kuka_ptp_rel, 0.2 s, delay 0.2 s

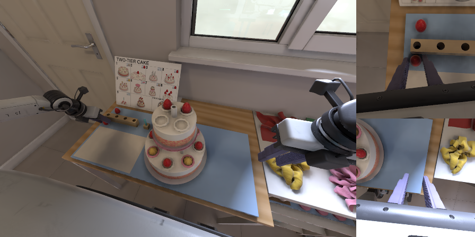R joints 105 57 -90 137 -85 91 -100, 348 -199 225, 18 0 -98, -1 -100 0, 36. L joints 75 88 -99 99 -107 44 -151, 456 533 45, 41 7 -91, 17 -99 0, 36. Torso joints 307. Base. Camera 146 21 553, 64 17 -75, 26 -97 0

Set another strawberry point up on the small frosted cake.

L: PTP_REL {A1 -0.02, A2 -0.04, A3 -0.02, A4 -0.01, A5 -0.04, A6 -0.07, A7 0.04}
L: GRIP(26.7)
